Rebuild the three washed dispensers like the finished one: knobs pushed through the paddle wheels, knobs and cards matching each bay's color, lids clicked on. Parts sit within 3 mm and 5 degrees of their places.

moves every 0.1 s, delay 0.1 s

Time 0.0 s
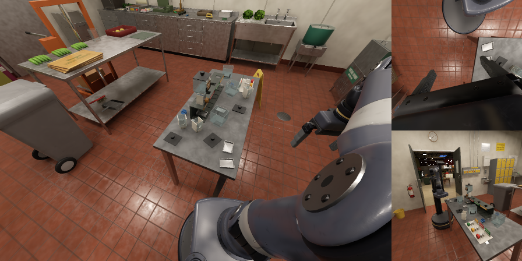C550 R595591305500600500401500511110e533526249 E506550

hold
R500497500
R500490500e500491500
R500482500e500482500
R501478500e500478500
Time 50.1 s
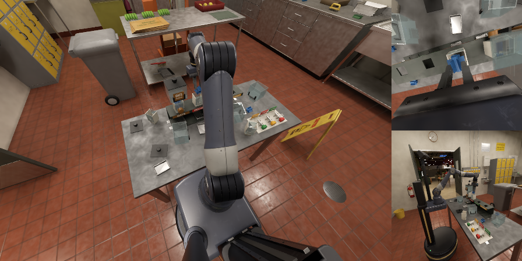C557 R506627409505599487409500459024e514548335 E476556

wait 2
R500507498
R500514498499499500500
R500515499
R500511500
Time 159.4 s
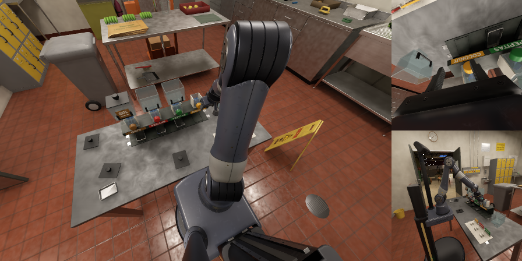C557 R522646387485591539407501462067e525530308 E476556

R563521498489500494500
R563519496488499494500
R564517494488499495500
R565514493488499495500
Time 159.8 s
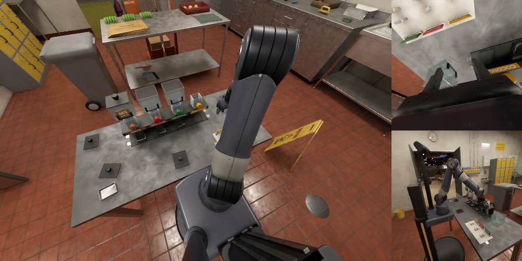C557 R548654385492597525407502462072e535535316 E476556

R563513494490499495500
R558514495491500495500
R540519494492500497500
R523523492493499499500
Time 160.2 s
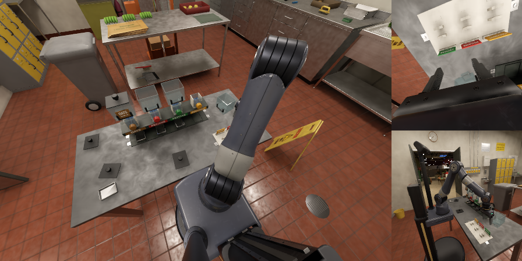C557 R574660382498600509408501461072e548543323 E476556

R509521494
R503516497
R500508499
hold
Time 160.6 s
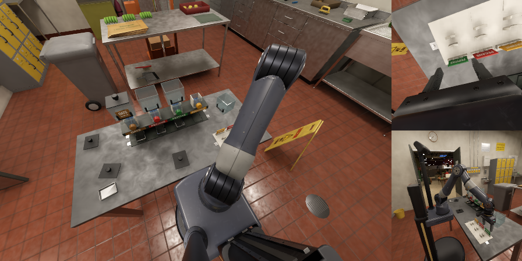C557 R580669380498600503408499460072e553548328 E476556

R499500500
hold
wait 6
R499499499
hold
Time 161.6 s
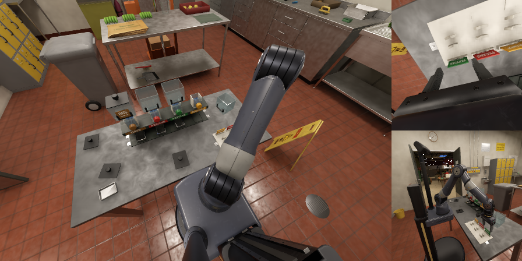C557 R580670380498600503408500460072e553549328 E476556

hold
hold
R500509500499500500500
R500518500499500500497
R500521500
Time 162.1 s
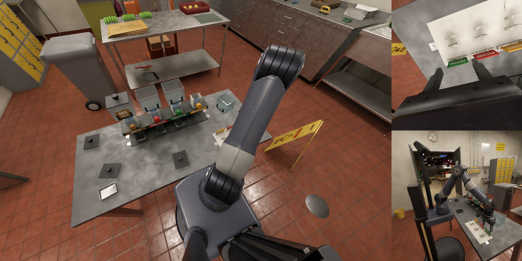C557 R580671380498600503408499460072e553550329 E476556

R499517499
R499509499
hold
hold
